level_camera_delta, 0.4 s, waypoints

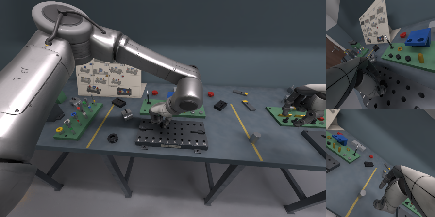R 412 280 287, 0 100 0, 9 0 100, 20, tips 14 25 134, 17 75 135, 7 47 80, -11 43 71. L -6 406 373, 0 100 1, 82 1 -57, 4, tips 16 -38 135, 16 -69 135, 7 -48 71, -11 -46 63. Base. Head 5 40. Camera 465, 0 65 76, 100 0 0

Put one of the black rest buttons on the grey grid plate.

R500500500t500501500i500500500m499500500r500500500 L500508500501499500496t499492498i501508498m500500500r500500500
